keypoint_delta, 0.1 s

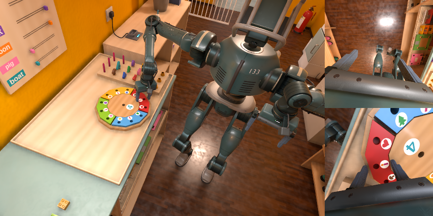R -27 862 826, -11 99 -4, -89 -12 -44, 62. L 429 595 426, 0 100 0, -83 0 55, 110. Base. Camera 911, 7 75 66, 100 -10 0

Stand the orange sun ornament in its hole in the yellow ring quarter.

R500496500500500500500500500 L500496500 B500500500
